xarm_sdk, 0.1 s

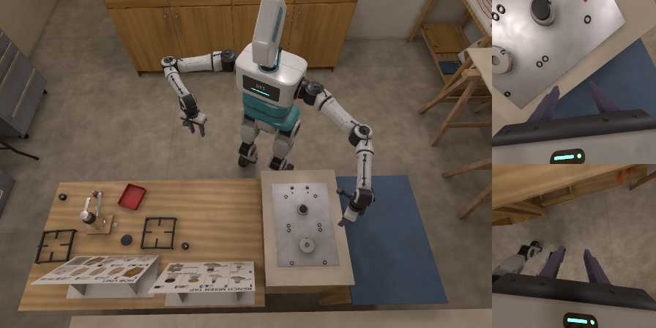R 399 -252 978, 0 0 -100, 12 -99 0, 50. L 463 622 964, -1 0 -100, -100 2 1, 75. Base. Camera 1030 426 2258, -40 -24 -88, -48 87 -2
right.set_servo_cartesian([399.1, -251.7, 978.3, -179.9, 0.2, 6.9])
right.set_gripper_position(335)
left.set_servo_cartesian([463.1, 621.5, 964.0, 179.5, -0.1, -91.0])
left.set_gripper_position(499)
base.move(0.0, 0.0, 0.0)

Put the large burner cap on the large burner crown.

right.set_servo_cartesian([399.3, -251.5, 978.2, -180.1, 0.3, 6.9])
left.set_servo_cartesian([463.1, 622.0, 963.8, 179.7, -0.1, -91.0])
base.move(-7.9, -0.1, -5.3)
